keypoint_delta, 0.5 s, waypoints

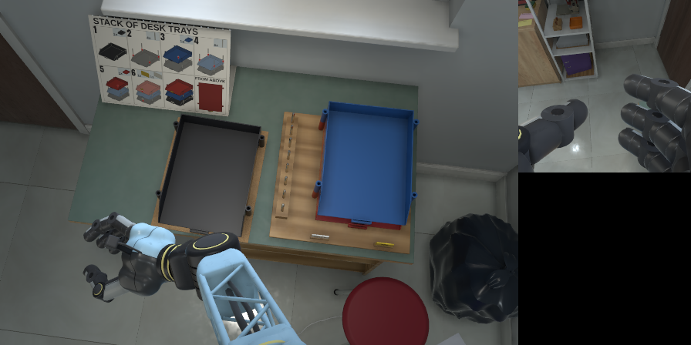R -286 923 167, -81 57 16, 25 10 96, 32, tips 0 -29 176, 30 26 178, 0 26 178, -30 26 178. Camera 1522, 0 94 34, 100 0 0

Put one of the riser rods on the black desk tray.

R559610542557565513598574502t500500500i500500500m500500500r500500500
